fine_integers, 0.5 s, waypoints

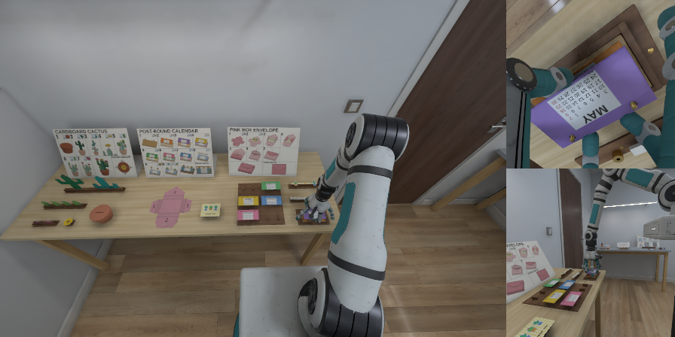R 493 -144 37, 0 -1 -100, 100 -1 0, 61, tips 0 -39 147, 90 -29 145, 23 31 146, -22 31 146, -89 -29 145. Base. Camera 21 184 936, 66 -2 -75, -3 -100 0
49336,-14401,3658,22264,22086,-70,6071,0,-3883,14667,8969,-2923,14512,2281,3071,14587,-2234,3072,14622,-8880,-2883,14547,0,0,0

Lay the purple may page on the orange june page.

49322,-14481,2973,22271,22089,-74,4587,0,-3021,14393,8936,-2901,14530,2135,2492,14417,-2130,2376,14522,-8950,-2898,14502,-19,17,4
